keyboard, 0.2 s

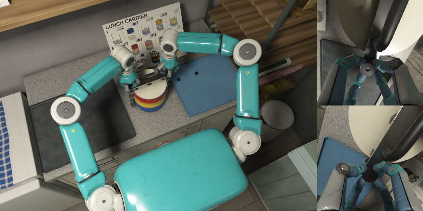R 46 949 639, 0 100 0, -13 0 99, 20, tips 0 -16 121, 16 0 122, 0 17 122, -17 0 122. L -131 949 562, 0 100 0, 100 0 -9, 19, tips 0 14 122, 20 0 122, 0 -18 122, -13 0 121. Base. Camera 1156, 0 90 44, 100 0 0

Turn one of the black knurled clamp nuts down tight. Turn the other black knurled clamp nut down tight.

R> e26 x15 L> e25 x15
